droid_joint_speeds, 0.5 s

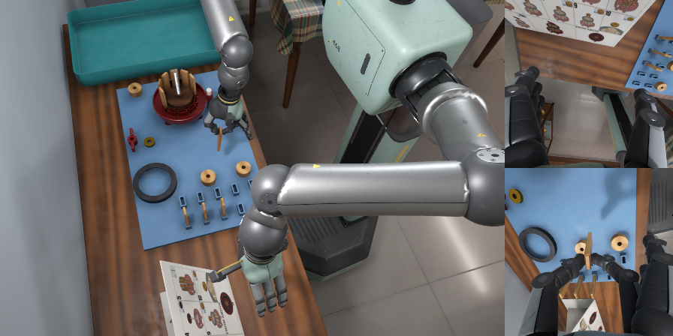R joints 109 21 -118 124 -67 -5 25, 433 -95 192, 15 -4 -99, -95 27 -15, 3, tips 0 -12 145, 23 79 145, 0 9 147, -23 83 143. L joints -40 136 36 100 -70 31 -135, 532 359 347, 0 0 -100, 0 -100 0, 126, tips 0 76 145, 23 -74 147, 0 -74 147, -23 -74 147. Torso joints 805. Base. Camera 664 555 1183, -23 -44 -87, -91 40 4

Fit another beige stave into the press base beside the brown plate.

[0.09, 0.72, -0.16, 0.24, -0.05, -0.13, -0.32, 1.00, 0.000, 0.000, 0.000, 0.000, 0.000, 0.000, 0.000, 0.000, 0.000, 0.000, -0.009, 0.003, 0.00, 0.00, 0.00, 0.00, 0.00, 0.00, 0.00, 0.00, 0.000, 0.000, 0.000, 0.000, 0.000, 0.000, 0.000, 0.000, 0.000, 0.000, 0.000, 0.000, -0.002, 0.000, 0.000, 0.000]
